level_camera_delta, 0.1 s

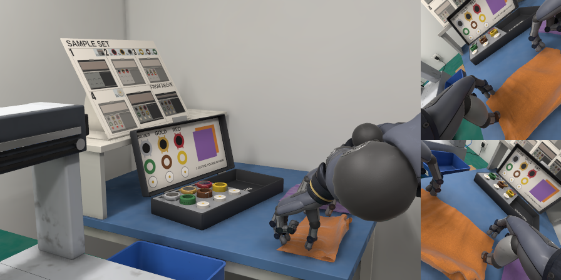R 275 405 1078, -4 100 -6, -93 -2 37, 39, tips 15 20 124, 24 74 125, 6 74 125, -10 40 66, -21 39 60. L 187 406 893, 3 100 7, 79 2 -61, 39, tips 15 -20 125, 24 -74 126, 6 -74 125, -10 -40 66, -21 -39 60. Base. Camera 432, 0 20 98, 100 0 0

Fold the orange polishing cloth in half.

R500500500500500500501t500500500i500500501m500500500r500500500l500500500 L500500500500500500501t500501500i500500499m500500500r500500500l500500500 B500500500
